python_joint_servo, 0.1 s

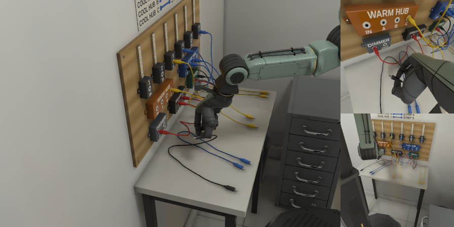R joints -52 -3 94 -14 -75 92, 371 337 97, -17 43 -89, 80 -46 -37, 0, tips 22 45 128, 25 69 130, 8 54 76, -14 52 67. Torso joints 820. Base. Camera -223 1052 780, 61 -59 -53, -72 -69 -6
arm.servo_j([-0.908, -0.057, 1.636, -0.249, -1.310, 1.608])
arm.gripper.move(0.000)
arm.move_thumb(0.022, 0.045, 0.128)
arm.move_index(0.025, 0.069, 0.130)
arm.move_middle(0.008, 0.054, 0.076)
arm.move_ring(-0.014, 0.052, 0.067)
torso.move(0.820)
base.move(0.000, 0.000, 0.000)

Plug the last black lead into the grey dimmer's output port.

arm.servo_j([-0.921, 0.035, 1.534, -0.342, -1.380, 1.918])
arm.move_thumb(0.025, 0.062, 0.118)
arm.move_index(0.028, 0.050, 0.118)
arm.move_middle(0.008, 0.053, 0.075)
arm.move_ring(-0.014, 0.051, 0.067)
